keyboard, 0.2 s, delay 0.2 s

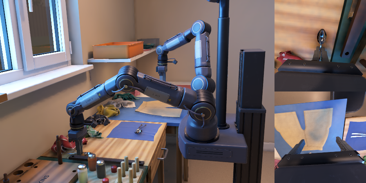R 164 372 1827, 0 100 0, -24 0 -97, 110. L -303 578 1220, 0 100 0, -25 0 -97, 6. Base. Camera 1353, -1 23 97, 100 4 0

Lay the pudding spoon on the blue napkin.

L> r4 x3
